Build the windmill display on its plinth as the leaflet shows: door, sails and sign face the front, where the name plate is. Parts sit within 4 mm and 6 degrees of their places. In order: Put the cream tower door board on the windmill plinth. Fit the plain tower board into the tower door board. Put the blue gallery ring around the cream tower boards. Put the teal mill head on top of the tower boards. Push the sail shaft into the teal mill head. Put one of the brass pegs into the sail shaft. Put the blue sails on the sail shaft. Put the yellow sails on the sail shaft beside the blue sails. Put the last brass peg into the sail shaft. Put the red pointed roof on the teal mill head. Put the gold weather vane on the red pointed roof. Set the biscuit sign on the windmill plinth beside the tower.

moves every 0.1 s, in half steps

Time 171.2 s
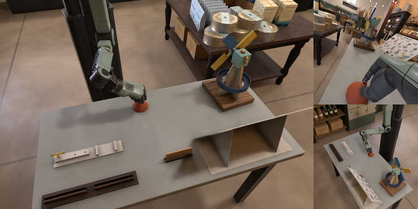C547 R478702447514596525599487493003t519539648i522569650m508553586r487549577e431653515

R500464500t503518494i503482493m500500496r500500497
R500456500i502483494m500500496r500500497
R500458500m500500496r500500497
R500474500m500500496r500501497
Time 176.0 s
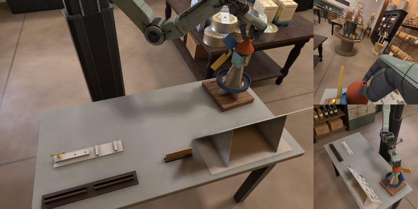C547 R605624468513596524598492481003t520539648i522569650m508554576r487552568e501624478

R498508499497500501500
R498512499
R500516500
R500518500
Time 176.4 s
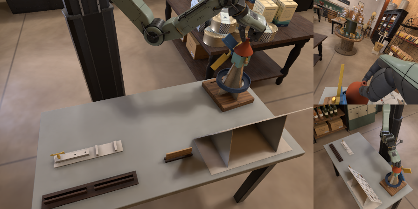C547 R604628468512597523598492481003t520539648i522569650m508554576r487552568e500625479

R500510500
R500502500
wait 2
Rt502510497i501492497
Rt500501500i500499500
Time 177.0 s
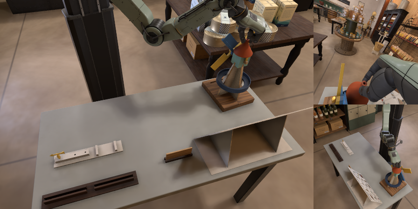C547 R604629468512597523598492481004t520539649i522569650m508554576r487552568e500625479

Rt500499500i500501500
hold
Rt500499500i500500499
Ri500501500
Rt500496500i499505500m500500501r500500501
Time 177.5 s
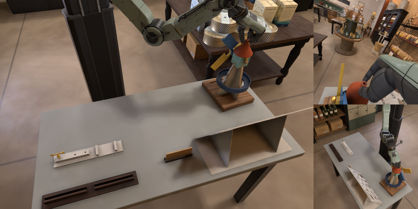C547 R604628468512597523598492481007t520537649i522572650m508554576r487552568e500625479

Rt500493500i498510500m500501504r500498505
Rt500495500i499508500m500499508r500497508
Rt500498500m500499505r500497508
Rm500499507r500499506
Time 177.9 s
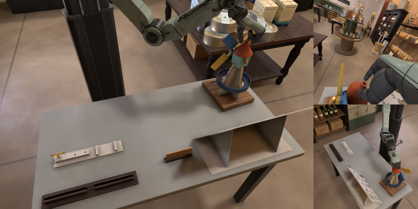C547 R604628468512597523598492481017t520531649i521581650m508553583r487549577e500625479

Rm500498505
R500488500m500499504r500500502
R500464500m499500503
R485458493498502499500
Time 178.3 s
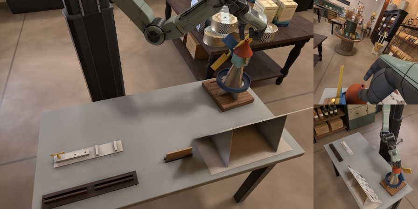C547 R605625468512597523598492481016t520531649i521581650m508552588r487549579e501624478

R457476483496506501500
R432500470494508500500
R416518461494510498500
R409528457494510498500
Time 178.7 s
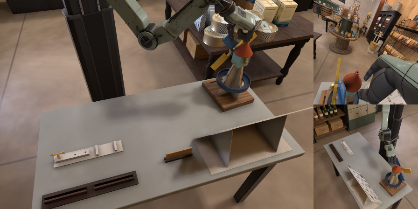C547 R591623462515597518596490476017t520531649i521581650m507552589r487548579e494630478

R406532458494508500500
R406534458495508503500
R406536458495508503500
R406536458493508502500
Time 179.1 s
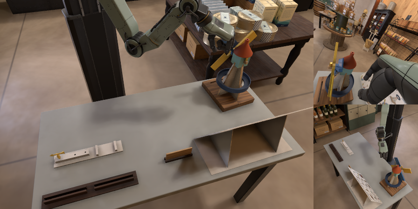C547 R568631451517598512594488469017t520531649i521581650m507552589r487548579e478640478

R408534459493510502500
R409534457493510502500
R409534457493508502500
R408536459493508502500
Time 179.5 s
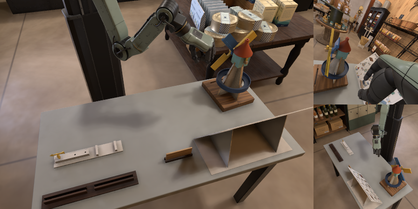C547 R548639441518598505592486463017t520531649i521581650m507552589r487548579e462647481

R408536459491510501500
R406534458491510501500
R406532458492510504500
R408534459492510504500
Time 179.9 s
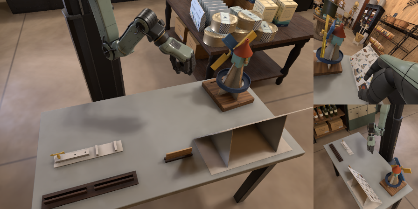C547 R527646432517599498589484457017t520531649i521581650m507552589r487548579e447652487

R410534460492510504500
R408534459492510504500
R409534457492510504500
R409532457492510506500
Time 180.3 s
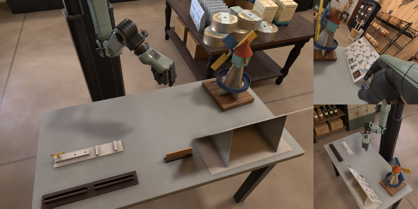C547 R510652423516599493586483452017t520531649i521581650m507552589r487548579e437654496

R409532457492510506500
R430526468492508504500
R467512486
hold
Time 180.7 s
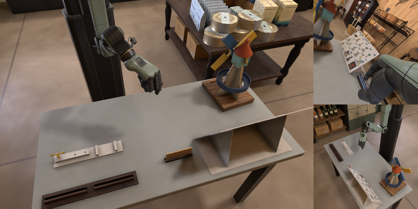C547 R495657417513598488584482448017t520531649i521581650m507552589r487548579e433654501

hold
hold
R460514481497504501500
R421526463495510503500
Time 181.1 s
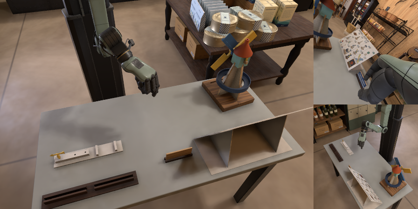C547 R489659414512598486583482447017t520531649i521581650m507552589r487548579e433654502

R406530458494510505500
R406530458494510506500
R409532457494510506500
R409532457494510506500
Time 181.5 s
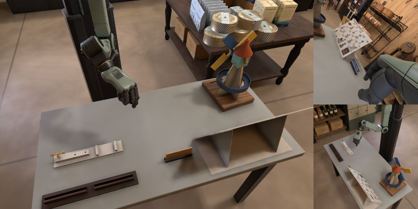C547 R469666404508598481579482441017t520531649i521581650m507552589r487548579e432654505

R409530457494510506500
R409528457496510507500
R407530456496510507500
R407530455496510507500
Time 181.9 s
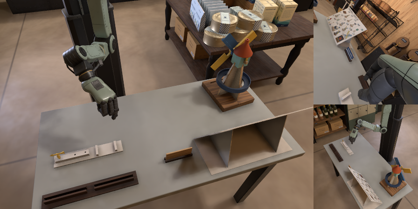C547 R448672394503597477575483437017t520531649i521581650m507552589r487548579e433654502

R409530455496510507500
R409528457496510505500
R409528457498510506500
R407530456498510508500
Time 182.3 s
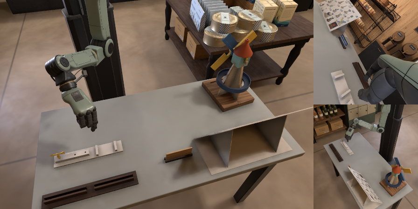C547 R428679384498597475571484432017t520531649i521581650m507552589r487548579e430654494

R409530457496510507500
R409530455496508505500
R409530455498508506500
R409532457498510508500
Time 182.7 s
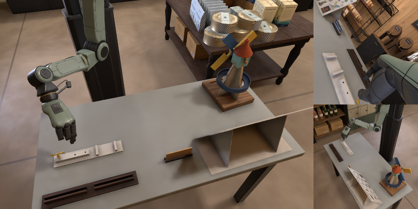C547 R407686374493596474567485428017t520531649i521581650m507552589r487548579e425652485

R416532459498510506500
R429530465498508506500
R453528477498506506500
R474528488
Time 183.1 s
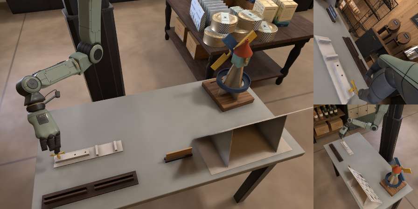C547 R394692368489596474564487424017t520531649i521581650m507552589r487548579e419650478

R491522495499502502500
R498514499
R502510501
R502506501
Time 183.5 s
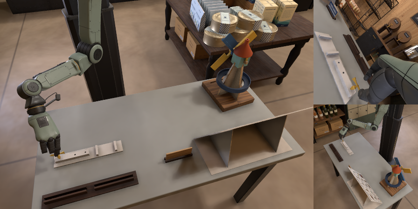C547 R393696368488596474564487424017t520531649i521581650m507552589r487548579e419650477

R500504500
hold
hold
hold
R503516499
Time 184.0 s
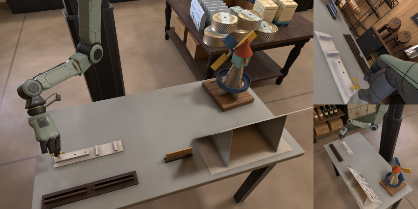C547 R393696368488596474564487424017t520531649i521581650m507552589r487548579e419650477

R504534499498500499500
R502540501
R500538500
R500534500
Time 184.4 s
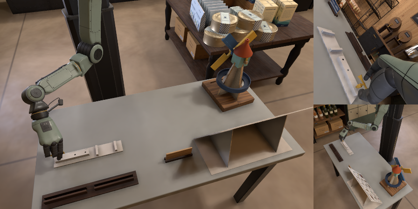C547 R393704367488596473564486424017t520531649i521581650m507552589r487548579e419650478

R502528501
R500516500
hold
R500500500
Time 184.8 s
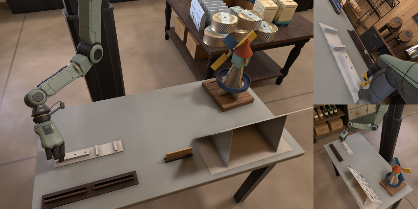C547 R394708367488596473564486424017t520531649i521581650m507552589r487548579e419650478

hold
Rt500502500i500498500
Rt500506500i500495500
Ri500495500
Rt499505500i500495500
Rt499505500i500495500
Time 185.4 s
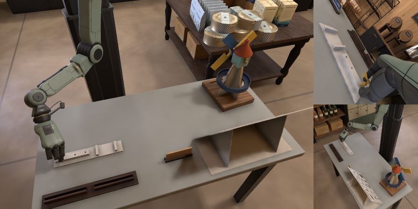C547 R394708367488596473564486424008t520537649i521576650m507552589r487548579e419650478

Rt500505500i501495500
Rt500505500i500494500
Rt500505500i500495500
Rt500505500i501494500
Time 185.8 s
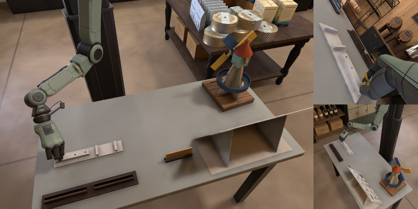C547 R394708367488596473564486424000t519542649i521570651m507552590r487548579e419650478

Rt501504499i501496499
Rt501507497i501492497m501500497r500500498
Rt501510496i501490496m501500496r500500496
R500498500m500500496
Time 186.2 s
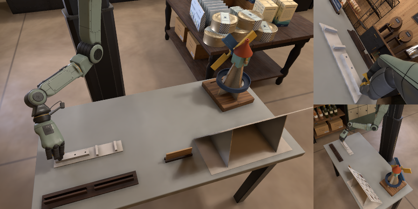C547 R394708367488596473564486424000t519543649i522569650m508552587r487549577e419650478

R500486500t501512497i502490497m500500496r500500497
R500474500m500500496r500500497
R500464500m500500496r500500497
R500460500m500500496r500501497
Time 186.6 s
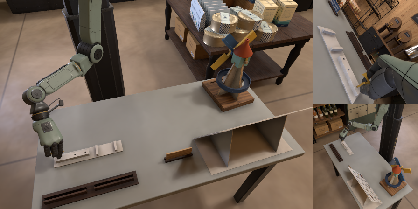C547 R394704367488595473564486424000t519544649i522569651m508552582r487549574e419650478

R500462500i501489496m500500496r500501497
R500470500
R500484500m500501497r500501497
hold
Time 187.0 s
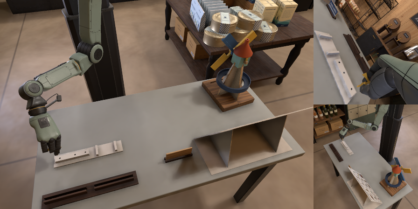C547 R394697367488595473563486424000t519543649i522569650m508553578r487550570e419650478

hold
R524492510m500501499r500501499
R550482522
R571472535
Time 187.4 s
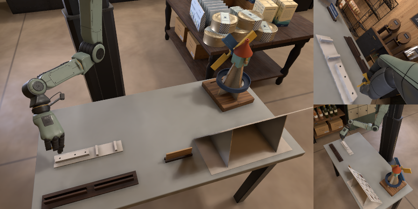C547 R399695369488596473563486424000t519543649i522569650m508554576r487551568e422651481

R586466541
R591464543502498501500
R592464541
R592464541
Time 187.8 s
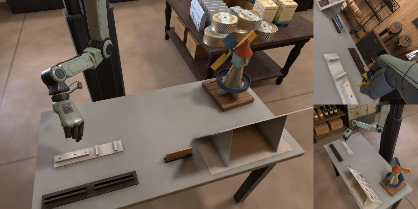C547 R418687379487596473564487424000t519543649i522569650m508555576r487551568e430654493

R591464543501498498500
R591464543
R594464542500498500500
R594464542
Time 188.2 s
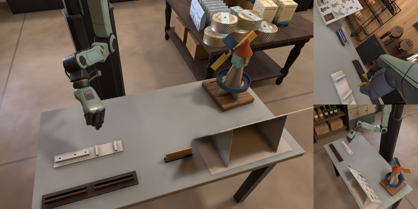C547 R439679389487595473565488425000t519543649i522569650m508555576r487551568e433654505

R592466541501498498500
R591466543
R591466543501498498500
R590466540
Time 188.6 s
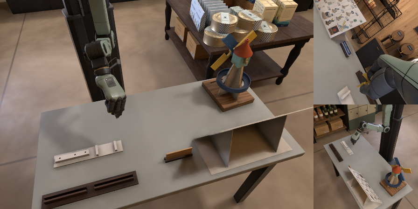C547 R457672397487595473565488425000t519543649i522569650m508555576r487551568e431653511

R590466540503498499500
R589466542
R588468542501498498500
R588468540
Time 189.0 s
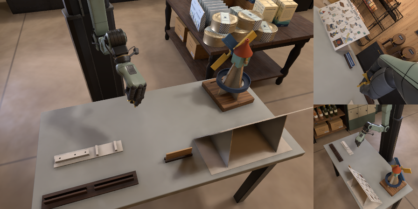C547 R479664408487596473566488425000t519543649i522569650m508555576r487551568e429654509

R588466540
R589466542502498501500
R591466543
R593464544t503511497
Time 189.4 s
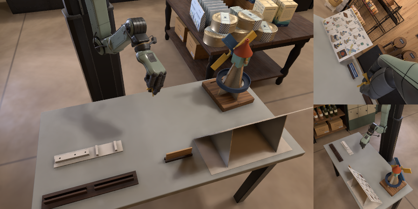C547 R497657416487595473566488426000t519543649i522569650m508555576r487551568e433654501

R593464544
R591464543501498498500
R591464543
R591462543503498499500
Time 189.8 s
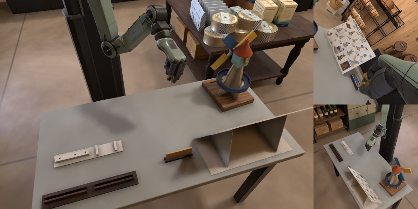C547 R520648427488595473566488426000t520543649i522569650m508555576r487551568e447653494

R591462543
R591462543
R591462543
R591460543
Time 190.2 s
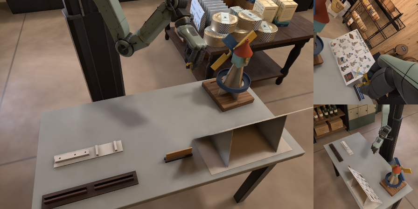C547 R540639437488596473567488426000t520543649i522569650m508555576r487551568e466648491

R591460545502498501500
R591460545
R589460542
R589460542
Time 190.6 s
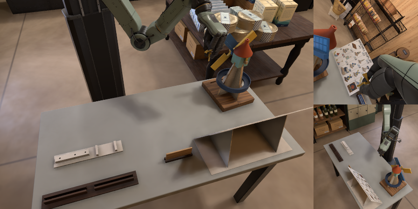C547 R560631447487596474567489427000t520543649i522569650m508555576r487551568e485639492

R589460544
R589460544501498498500
R589460544t501511496
R591460543
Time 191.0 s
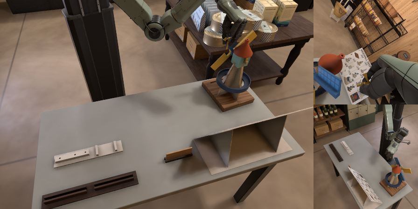C547 R580622457487596474567490427000t520543649i522569650m508555576r487551568e501627496

R591460543
R586462541501498498500
R580466539
R560484529
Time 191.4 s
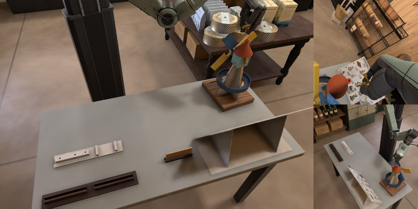C547 R600613467487596474568490427000t520543649i522569650m508555576r487551568e515612501

R533506516
R513516504
R503516499
R499514497
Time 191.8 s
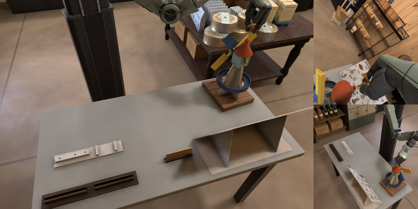C547 R604616469487596474568489427000t520543649i522569650m508555576r487551568e516610503

R501508498
R500504500
hold
hold
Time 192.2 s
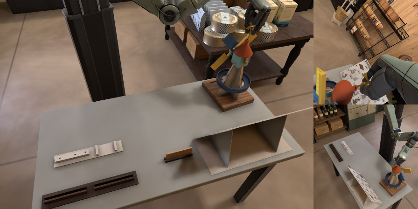C547 R605617469488596474568489427000t520543649i522569650m508555576r487551568e516611503

R497502501499496502500
R497506503499494504500
R497508503
R497506501
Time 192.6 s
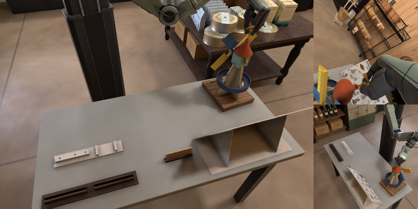C547 R604618469487596473570490429000t520543649i522569650m508555576r487551568e515612503

R500506500
R501506498
R500506500
R500506500
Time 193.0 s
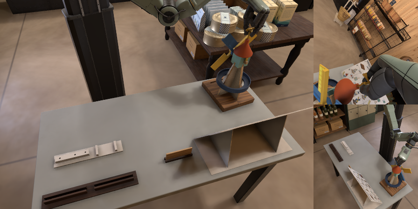C547 R604619469487596473570490429000t520543649i522569650m508555576r487551568e515613503

R500510500
R498514499
R498516499
R500514500
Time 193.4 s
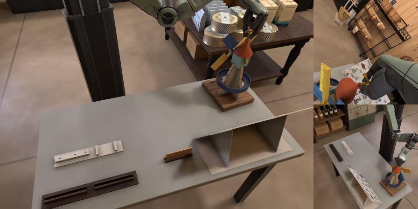C547 R604622469487596473570490429000t520543649i522569650m508555576r487551568e514614503

R500508500
hold
hold
Rt501509498i501493498
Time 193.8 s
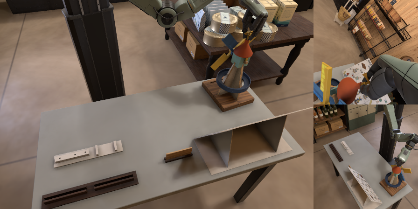C547 R604624469487596473570490429000t520543649i522569650m508555576r487551568e513615503

Rt500503499i500498499
Rt500499500i500501500
hold
Rt500499500
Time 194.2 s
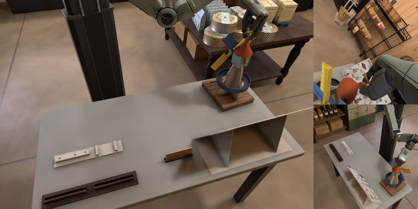C547 R604624469487596473570490429002t519541649i522570650m508555576r487551568e513615503

Ri500501500
Rt500497500i499503500
Rt500493500i499508500m500498503r500499503
Rt500493500m500499504r500498507
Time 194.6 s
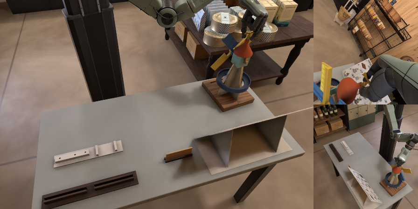C547 R604624469487596473570490429009t519536649i521576650m508553578r487550570e513615503

Rm500499509r500497508
Rm500501506r500499507
Rm500500503r500500505
R500496500m500500503r500500503
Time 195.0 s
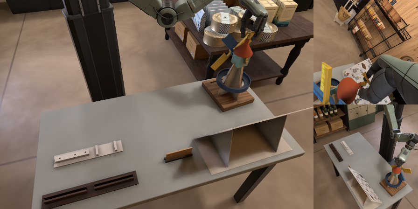C547 R604624469487596473570490429014t519533649i521579650m508553584r487549578e513615503

R500476500
R498454499
R495444496503500499500m500500503
R485450489504502495500
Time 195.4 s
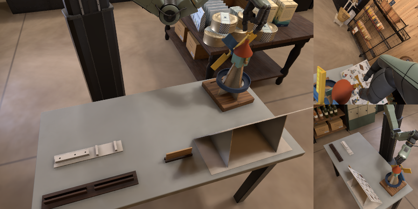C547 R603614469488596474570490429013t519533649i521579650m508553588r487548579e516611502

R459484469505504489500
R436520449509506486500
R425540439509506486500
R423544437509508486500
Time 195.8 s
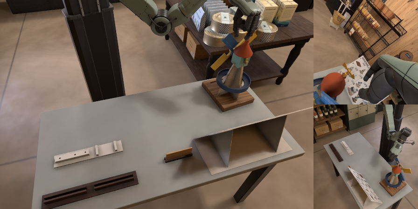C547 R590618458498598480565487426013t519533649i521579650m508553589r487548579e507622496

R427548440509508486500
R429550438509508484500
R430552436511508485500
R432552435511508485500
